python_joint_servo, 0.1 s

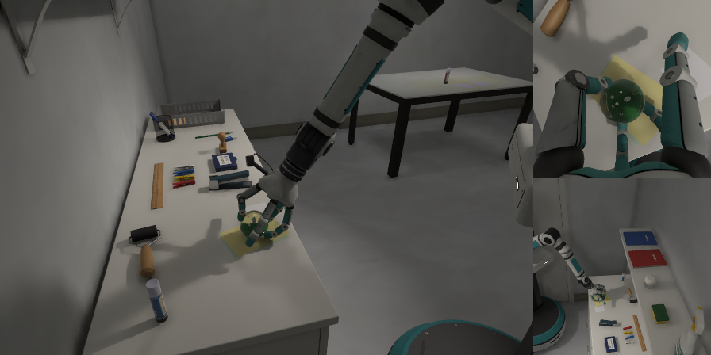R joints -19 46 105 107 13 53, 652 264 838, 43 38 -82, -60 -55 -57, 62, tips 0 -37 146, 95 -31 143, 23 32 146, -24 33 146, -89 -29 145. Torso joints 695. Camera 284 778 1309, 47 -74 -48, -85 -52 -3
arm.servo_j([-0.332, 0.799, 1.836, 1.866, 0.235, 0.928])
arm.gripper.move(0.062)
arm.move_thumb(0.000, -0.037, 0.146)
arm.move_index(0.095, -0.031, 0.143)
arm.move_middle(0.023, 0.032, 0.146)
arm.move_ring(-0.024, 0.033, 0.146)
arm.move_little(-0.089, -0.029, 0.145)
torso.move(0.695)

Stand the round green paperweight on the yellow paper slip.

arm.servo_j([-0.331, 0.803, 1.838, 1.889, 0.237, 0.904])
arm.gripper.move(0.047)
arm.move_thumb(0.000, -0.019, 0.138)
arm.move_index(0.100, -0.032, 0.140)
arm.move_middle(0.011, 0.017, 0.140)
arm.move_ring(-0.011, 0.017, 0.139)
